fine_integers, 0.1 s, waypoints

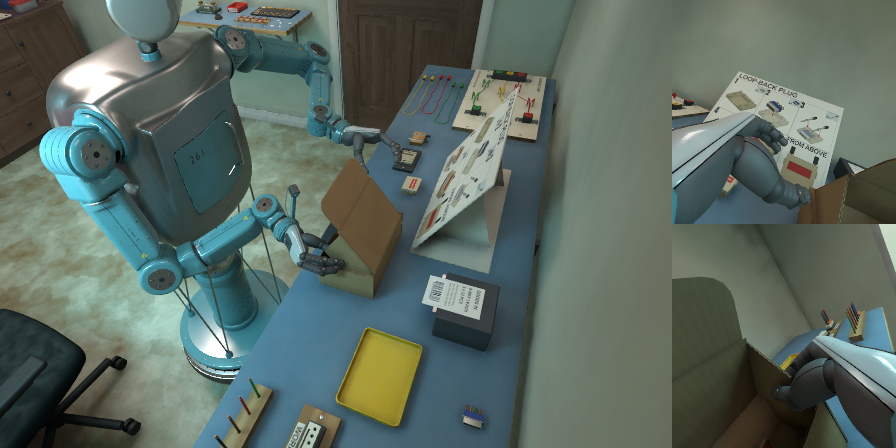R 518 -103 99, 95 18 -25, 22 -97 11, 0, tips 16 39 124, 17 52 125, 4 52 125. L 517 175 161, 61 -68 -41, -78 -59 -19, 67, tips 15 -6 125, 21 -87 125, 4 -88 126. Base. Camera 776 -613 783, -32 63 -71, 92 39 -6
51757,-10324,9861,-24256,-3725,-18897,0,1570,3938,12362,1659,5230,12530,429,5159,12461,51733,17519,16088,20667,-11891,14696,6676,1504,-565,12482,2077,-8713,12536,401,-8768,12554,0,0,0

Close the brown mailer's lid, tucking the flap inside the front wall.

51836,-10268,9262,-24279,-3928,-18674,0,1364,5542,11691,1991,3547,11809,456,4903,12412,56751,15346,19956,20649,-13726,12301,6776,1556,-534,12475,2081,-8686,12537,408,-8685,12598,-17,-88,5
